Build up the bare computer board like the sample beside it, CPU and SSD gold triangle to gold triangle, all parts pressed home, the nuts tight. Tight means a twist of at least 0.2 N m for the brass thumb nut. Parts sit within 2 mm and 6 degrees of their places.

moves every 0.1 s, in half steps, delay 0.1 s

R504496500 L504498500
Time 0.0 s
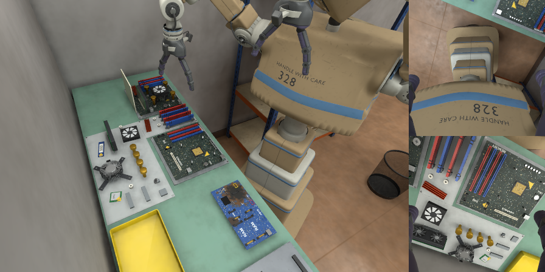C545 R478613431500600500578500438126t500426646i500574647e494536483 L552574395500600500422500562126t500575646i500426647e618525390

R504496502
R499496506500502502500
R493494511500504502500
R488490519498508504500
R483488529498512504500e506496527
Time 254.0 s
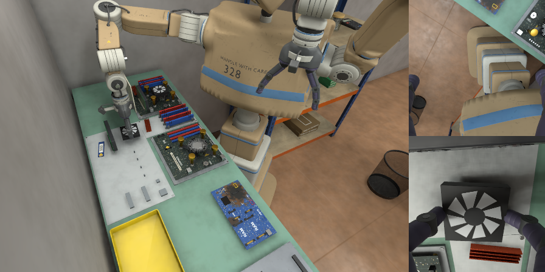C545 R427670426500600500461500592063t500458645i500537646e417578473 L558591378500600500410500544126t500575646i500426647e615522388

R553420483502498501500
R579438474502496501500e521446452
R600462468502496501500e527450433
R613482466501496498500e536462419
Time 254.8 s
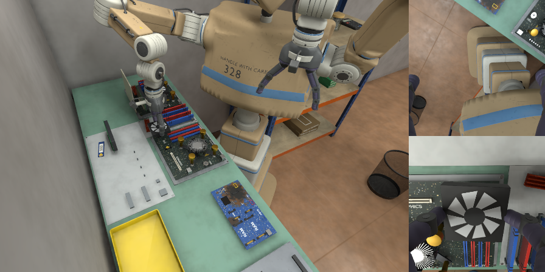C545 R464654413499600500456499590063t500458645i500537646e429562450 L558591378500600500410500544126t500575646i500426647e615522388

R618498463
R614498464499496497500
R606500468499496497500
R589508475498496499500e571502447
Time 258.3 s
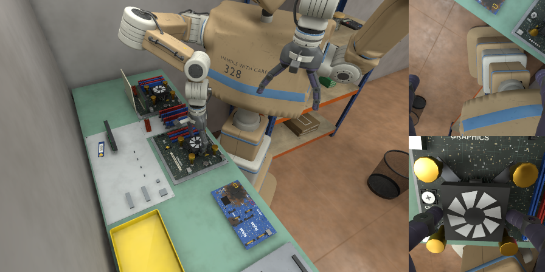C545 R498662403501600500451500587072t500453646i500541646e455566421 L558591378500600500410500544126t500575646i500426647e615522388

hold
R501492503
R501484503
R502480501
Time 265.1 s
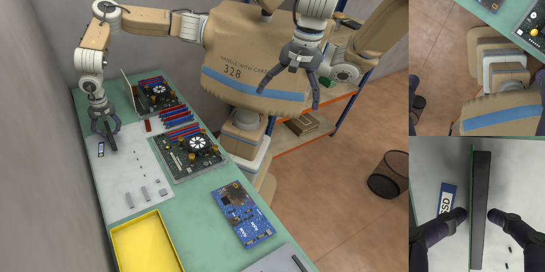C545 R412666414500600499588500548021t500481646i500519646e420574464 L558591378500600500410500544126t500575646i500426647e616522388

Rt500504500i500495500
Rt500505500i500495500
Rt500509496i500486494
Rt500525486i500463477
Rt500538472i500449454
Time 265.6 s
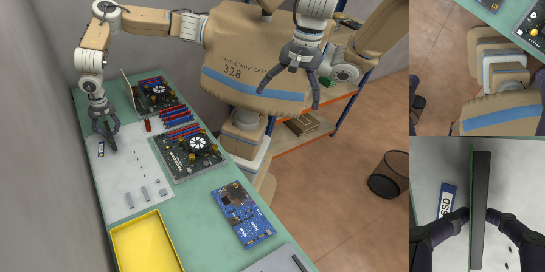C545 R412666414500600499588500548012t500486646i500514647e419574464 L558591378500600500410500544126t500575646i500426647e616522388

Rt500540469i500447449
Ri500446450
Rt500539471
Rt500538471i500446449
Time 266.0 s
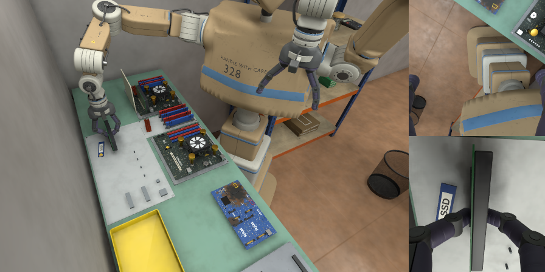C545 R412666414500600499588500548008t500489644i500514646e419575464 L558591378500600500410500544126t500575646i500426647e616522388

hold
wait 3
R504494499
hold
hold
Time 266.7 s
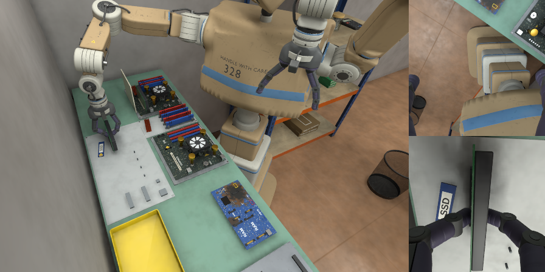C545 R412666414500600499588500548008t500489644i500514646e420574464 L558591378500600500410500544126t500575646i500426647e616522388

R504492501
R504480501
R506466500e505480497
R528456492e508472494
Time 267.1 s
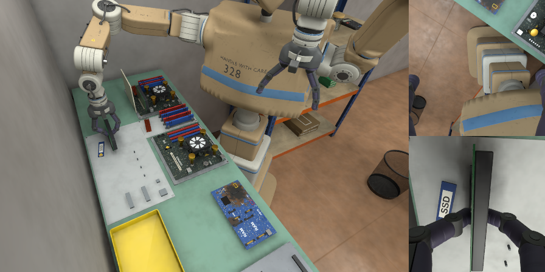C545 R412664414500600499588500548008t500489644i500514646e420574464 L558591378500600500410500544126t500575646i500426647e616522388

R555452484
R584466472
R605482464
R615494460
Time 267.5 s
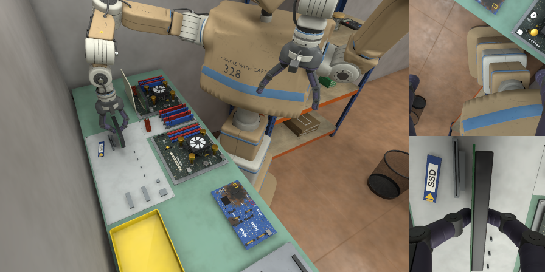C545 R425657409499600499588501548008t500489644i500514646e422569461 L558591378500600500410500544126t500575646i500426647e616522388

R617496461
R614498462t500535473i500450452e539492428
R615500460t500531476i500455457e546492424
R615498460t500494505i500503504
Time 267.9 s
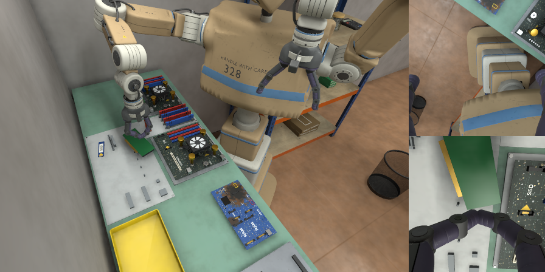C545 R449657401499600500588501548000t500496641i500505642e428567448 L558591378500600500410500544126t500575646i500426647e615522388

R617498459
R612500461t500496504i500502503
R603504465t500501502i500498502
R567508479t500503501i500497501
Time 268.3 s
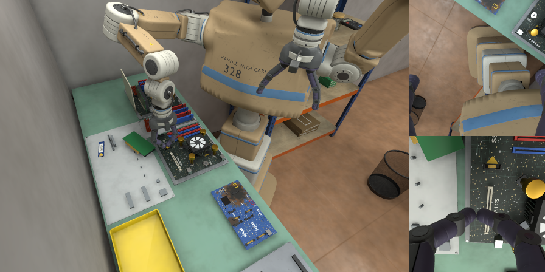C545 R473657392499600500588501548000t500491646i500507646e440567432 L558591378500600500410500544126t500575646i500426647e615522388

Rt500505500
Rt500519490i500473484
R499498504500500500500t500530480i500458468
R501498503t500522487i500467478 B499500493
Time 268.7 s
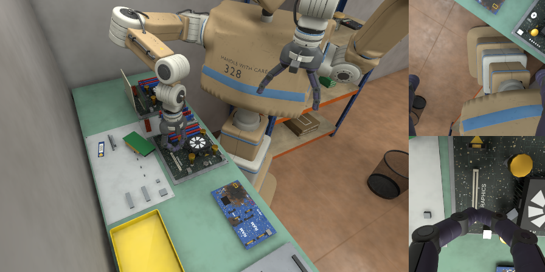C545 R479658390500600500588501548000t500495646i500505647e446568427 L558591378500600500410500544126t500575646i500426647e615522388

Rt500515491i500475485 B496501478
Rt500508495i500484491 B493503460
Rt500501498i500494497 B490503447
Rt500500499i500497498 B489503441
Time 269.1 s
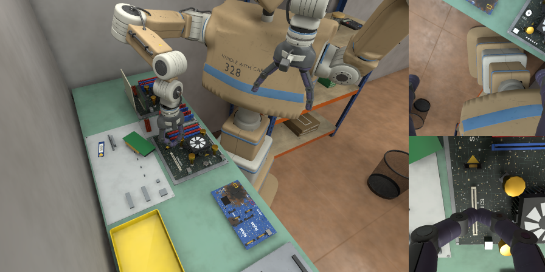C545 R475658398499600500591501540000t500494645i500505646e446568434 L553591379500600500414500552126t500575646i500426647e612522386

B489503443
B491503452
Rt500502499i500497499 B494502468
hold
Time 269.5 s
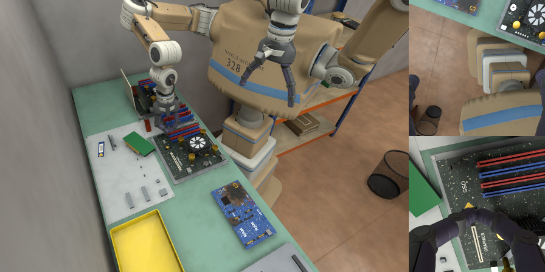C545 R470658414499600500597501526000t500492645i500506646e446568456 L544591384500600500423500564126t500575646i500426647e603522381

hold
hold
hold
hold
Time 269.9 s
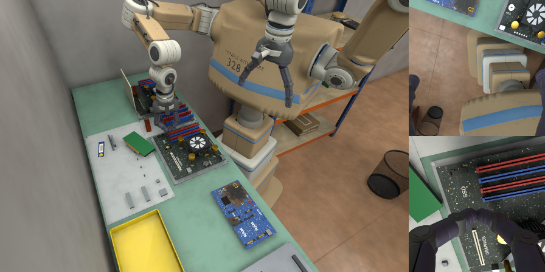C545 R470658415499600500597501525000t500492645i500506646e447568458 L544591384500600500424500565126t500575646i500426647e602522380

Rt500500499i500499499
Rt500480506i500518505
Rt500449505i500548506
Rt500424492i500583491
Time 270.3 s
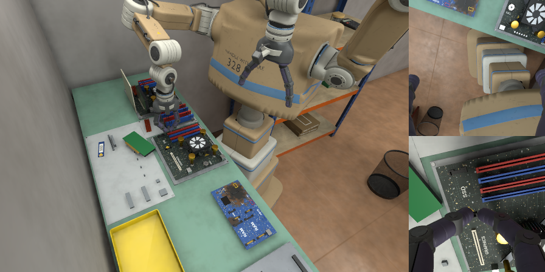C545 R470658415499600500597501525016t500481649i500514649e447568458 L544591384500600500424500565126t500575646i500426647e602522380

Rt500430479i500578479
Rt500456478i500549479
Rt500479484
Ri500510492
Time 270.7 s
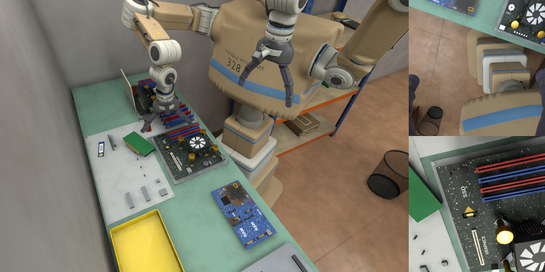C545 R470658415499600500597501525126t500403632i500596635e447568458 L544591384500600500424500565126t500575646i500426647e602522380

hold
Rt500499498i500504496
R500498502498494502500t500509507i500492504
R492500502494478506500t500506504i500492505e500488506
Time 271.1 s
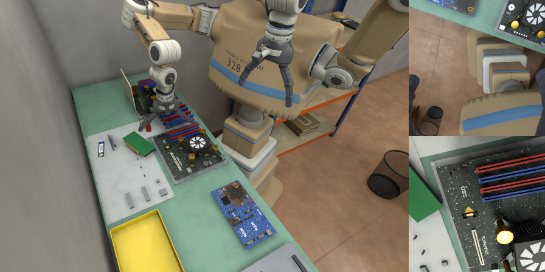C545 R470658415499600500597501526126t500398626i500602630e447568458 L544591384500600500424500565126t500575646i500426647e602522380

R480500501489454513500t500501500i500501498
R468502502483426525500t500504503i500497501
R460502502480406535500t500519511i500478512
R456504504486402543500t500504504i500497501
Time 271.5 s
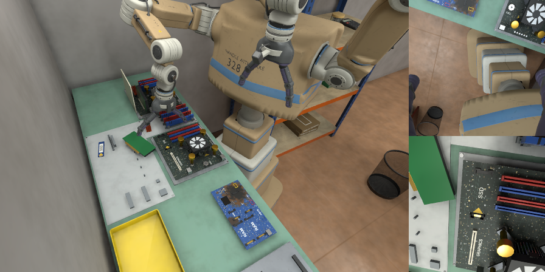C545 R464659414488599488577517561126t500405631i500595634e446565461 L544591384500600500424500565126t500575646i500426647e602522380

R454504501489400549500t500500501i500499499
R456504502493402556500t500495498e493500512
R456506502499406562500e494506506
R454510501504408568500e488528503
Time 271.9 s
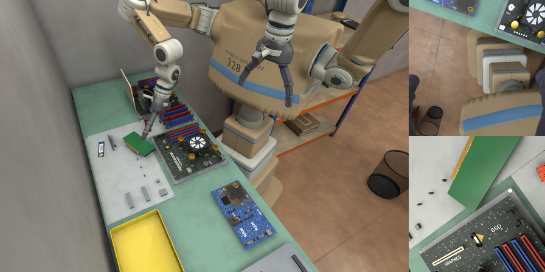C545 R454660414470589465506538592126t500409635i500590636e443565465 L544591384500600500424500565126t500575646i500426647e602522380

R456514502506416570500e475560509
R456522502510422575500e471580514
R460530500512432573500e471586522
R474534501509454553500e474572533 Le496500500
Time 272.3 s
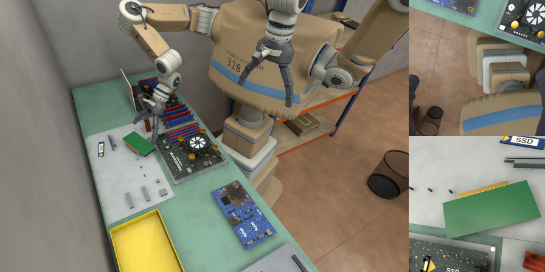C545 R444664413455572447437516576126t500409635i500590636e439575467 L544591384500600500424500565126t500575646i500426647e602522380

R484528501504476530500e480552535
R494516502501492512500e489530521
hold
hold
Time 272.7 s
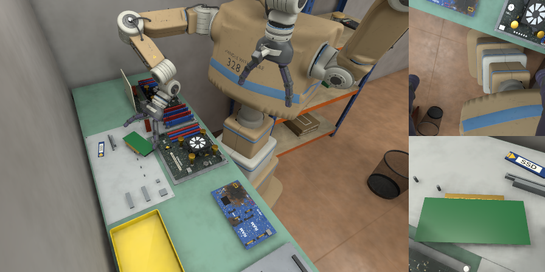C545 R440670413450564442424500565126t500409635i500590636e435586473 L544591384500600500424500565126t500575646i500426647e602522380

hold
hold
R506506500500498500500
R506516500e495516512
R506522500e495522510
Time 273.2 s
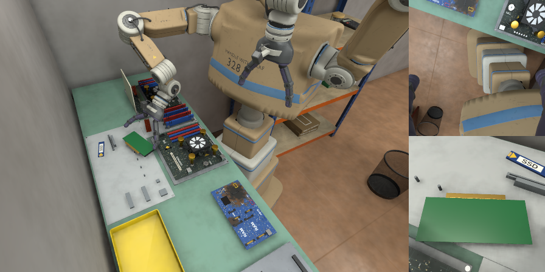C545 R441670413451564442424500565126t500409635i500590636e435587473 L544591384500600500424500565126t500575646i500426647e602522380

R504522502e497518510
R504520500e500512504
R504516500t500506505i500496504e502508500
R504508500t500512509i500490508e500502498
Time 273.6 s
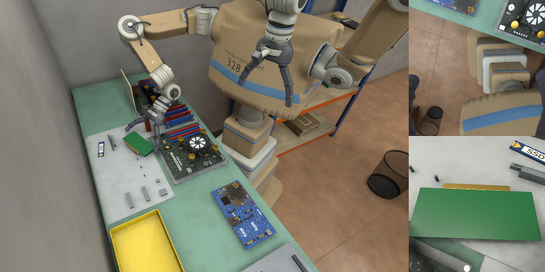C545 R441676413451564442424500565126t500409635i500590636e434591475 L544591384500600500424500565126t500575646i500426647e602522380

Rt500513508i500489507
Rt500514506i500487508
Rt500506502i500487505
R502496500500500502500t500496498i500501500
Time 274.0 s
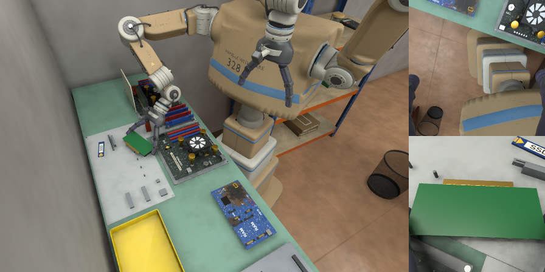C545 R441677413451564441424500564126t500422644i500580643e434591475 L544591384500600500424500565126t500575646i500426647e602522380

Rt500503501i500488504
Rt500515505i500476507
Rt500523507i500465508
Rt500522506
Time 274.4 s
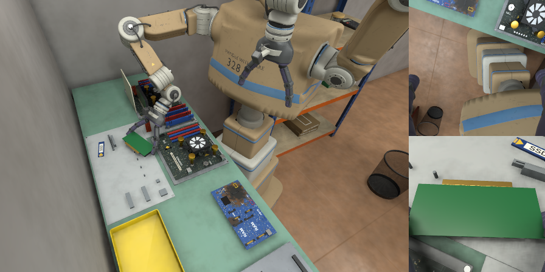C545 R441677413450564441424499564126t500423644i500576644e434592475 L544591384500600500424500565126t500575646i500426647e602522380

Rt500530508i500460508
Rt500529508
hold
Rt500528507
R502496502e498506506
R502492502e495510512
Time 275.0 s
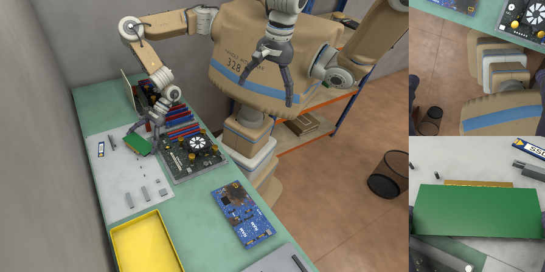C545 R441677413450564441423500564126t500425645i500577644e434591475 L544591384500600500424500565126t500575646i500426647e602522380

R502488502500500500500e495510518
R502482500e493512520
R502472500
R502462502
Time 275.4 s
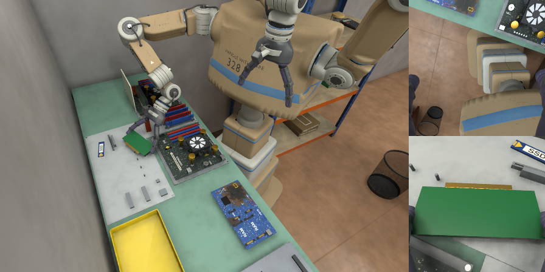C545 R441675413451564441423500564126t500425645i500577644e433594479 L544591384500600500424500565126t500575646i500426647e602522380

R502464502t500524504i500462504
R500466500
R502476500
hold
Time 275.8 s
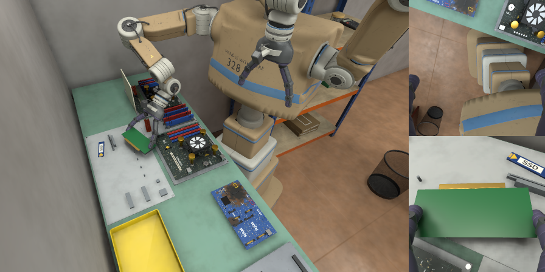C545 R441668413451564441423500564121t500430647i500567648e433594480 L544591384500600500424500565126t500575646i500426647e602522380

hold
hold
hold
hold
hold
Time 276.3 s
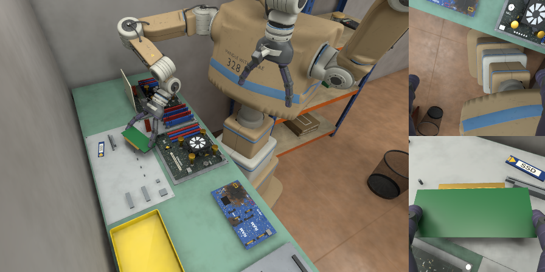C545 R441667413451564441423500564121t500430647i500567648e433594479 L544591384500600500424500565126t500575646i500426647e602522380

R504496502
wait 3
R502496494504504492500
R499496488507510484500
R495494480511514479500i500465504
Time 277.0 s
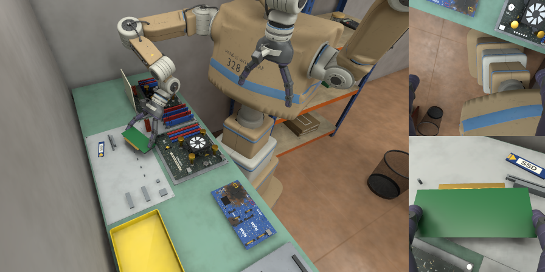C545 R441668413452567444425501566121t500430647i500567648e433594479 L544591384500600500424500565126t500575646i500426647e602522380

R493494478513516475500
R495492478514518473500
R495492476514518473500
R493494476516520473500
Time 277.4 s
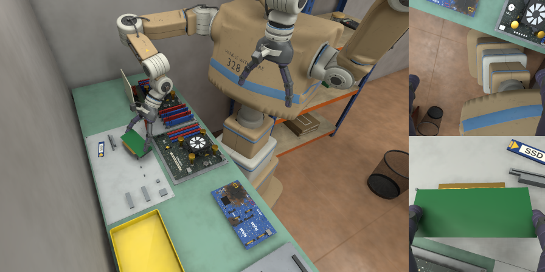C545 R439667408460580456434508575121t500430647i500567648e434589475 L544591384500600500424500565126t500575646i500426647e602522380

R493494476515520475500
R493494478517520477500
R495496480517520479500e522482457
R495498480515518481500e524480457
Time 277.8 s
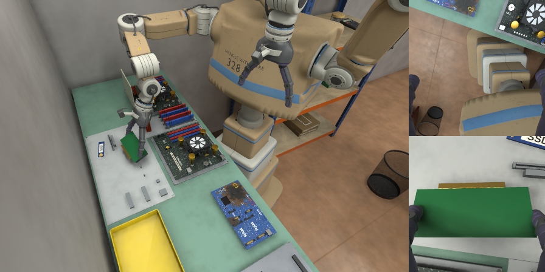C545 R437668403470591472448509585121t500430647i500567648e437587469 L544591384500600500424500565126t500575646i500426647e602522380

R495500484511516485500e522490465
R498504492506510492500
R500506496502504496500
hold
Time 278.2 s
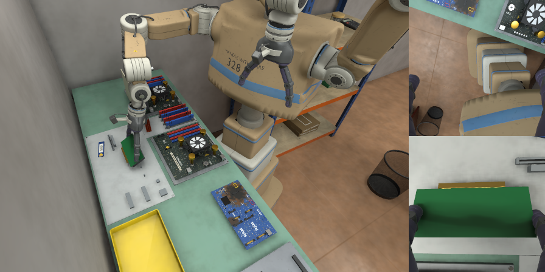C545 R437669400477596482457507590121t500430647i500567648e441584462 L544591384500600500424500565126t500575646i500426647e602522380

R502498502500500500500
hold
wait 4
R500496502
hold
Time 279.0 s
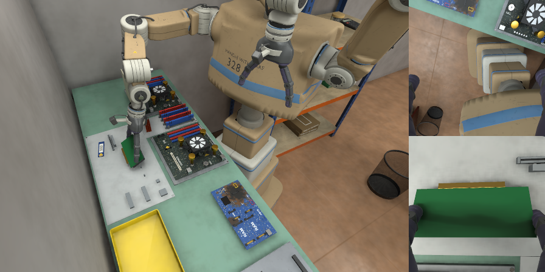C545 R436670400477596482457507590121t500430647i500567648e441585461 L544591384500600500424500565126t500575646i500426647e602522380

hold
hold
R502498502502500498500
R502500502502500496500
R502502502502500496500
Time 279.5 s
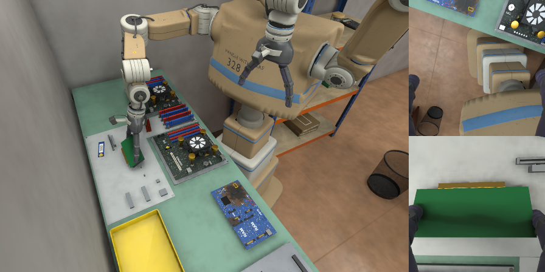C545 R436670400478596483457506590121t500430647i500567648e442585461 L544591384500600500424500565126t500575646i500426647e602522380

R500504500502500496500t500519504i500474504
Rt500506502i500491502
R502496502500502498500t500499500i500501500
Rt500497500i500503500
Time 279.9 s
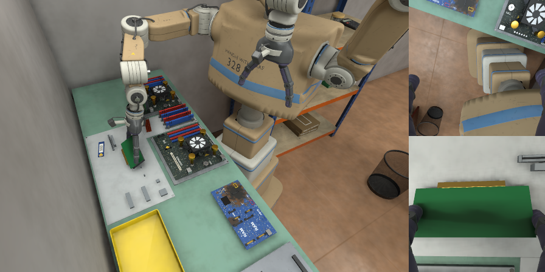C545 R436671400480597484458506590121t500429647i500567648e442585460 L544591384500600500424500565126t500575646i500426647e602522380

Rt500494498i500506499
Rt500483491i500518491
Rt500484490i500518490
hold
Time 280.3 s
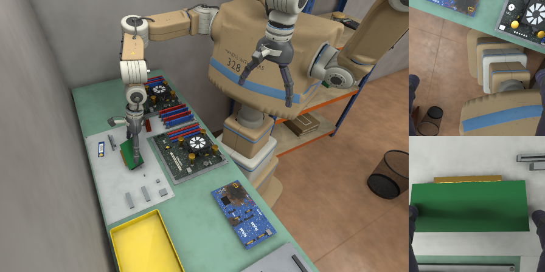C545 R436671400481597484458506591126t500422645i500574646e442585461 L544591384500600500424500565126t500575646i500426647e602522380

Ri500508495
hold
Rt500500499
hold
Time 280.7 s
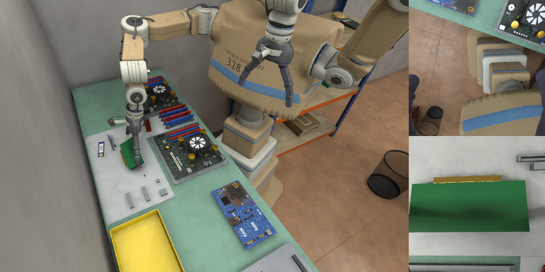C545 R436671400481597484458506591126t500410637i500588638e442585461 L544591384500600500424500565126t500575646i500426647e602522380

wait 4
R502494502
R502490502t500505504i500493505
R502488502t500511507i500487508
R502488502t500511507i500487508
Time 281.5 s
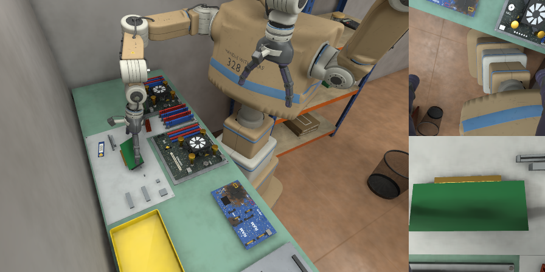C545 R436670400481597484458506591126t500413638i500586640e442585461 L544591384500600500424500565126t500575646i500426647e602522380

R502488502t500510506i500487505
R502490502t500508504i500488503
R502490500t500507502i500490501
R502488500t500507500i500487500
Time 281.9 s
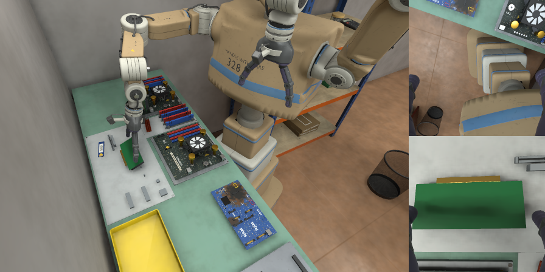C545 R436668400481597484458506591126t500426646i500569647e442584461 L544591384500600500424500565126t500575646i500426647e602522380

R504488502498504502500t500507500i500488500
R504488502494512504500t500510500i500488500e500488500 Le496502500
R506490502492516504500t500510500i500488500e502484500
R506490502492520506500t500508500i500488500
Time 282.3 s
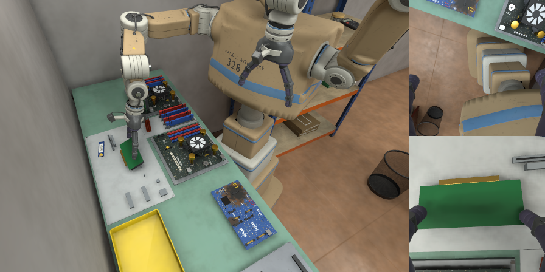C545 R436666400478596483463508593101t500437646i500555647e442582461 L544591384500600500424500565126t500575646i500426647e602522380

R506490502492520506500t500507500i500488500
R506490502490520503500t500507500i500488500e504492494
R506492502490522503500t500508500i500488500e504488496
R508492502490522505500t500509500i500488500e506492492
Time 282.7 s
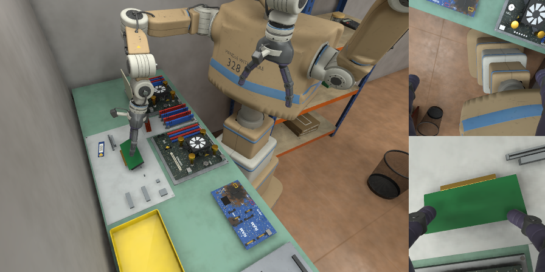C545 R437665400472594480477514596077t500447646i500540647e442580461 L544591384500600500424500565126t500575646i500426647e602522380

R506492502490520505500t500510500i500488500e504496494
R506492502490520503500t500509500i500488500e504492496
R506494502488520503500t500509500i500495500e506490492
R508496502488520503500t500511500i500495500
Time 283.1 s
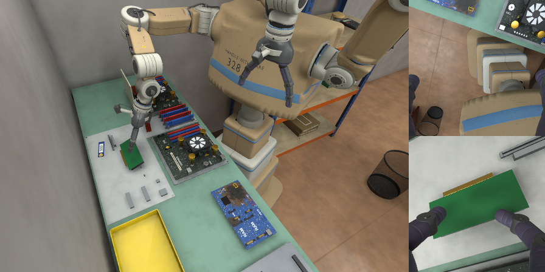C545 R438664400466591478492521597052t500459646i500527647e443578461 L544591384500600500424500565126t500575646i500426647e602522380

R508496500488520503500t500512500i500496500
R506496502488520503500t500512500
R506496502488520503500t500504499i500493498e509498488
R506498502488520503500t500518494i500473489e513488487
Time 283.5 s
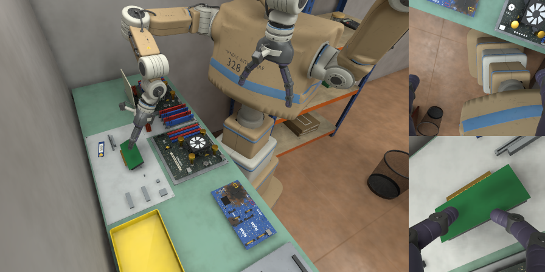C545 R439663400461588475506530595033t500473646i500522647e443578460 L544591384500600500424500565126t500575646i500426647e602522380

R506496502486520505500t500506499i500492498
R506496502486520503500t500516495i500482493
R506498502486518503500t500495503i500516506e511498487
R506500502486518503500i500515505e515490485
